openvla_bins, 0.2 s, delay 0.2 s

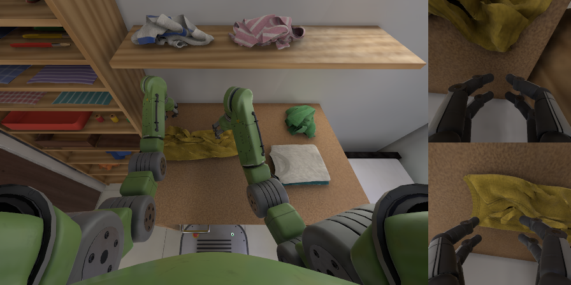R 58 -52 723, -7 31 95, -96 25 -15, 69, tips 18 -43 146, 18 42 147, -18 42 146, -18 -42 146. L -242 -159 838, -4 22 98, -99 10 -7, 19, tips 19 18 147, 18 -18 146, -18 -18 147, -18 18 147. Base. Head 0 57. Camera 1495, 0 -54 -84

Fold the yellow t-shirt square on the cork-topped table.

114 127 131 125 124 117 162 128 126 128 128 130 128 128 129 128 128 126 128 128 128 128 128 128 128 39 128 128 128 128 128 128 128 128 128 128 128 128 128 128 128 128 128
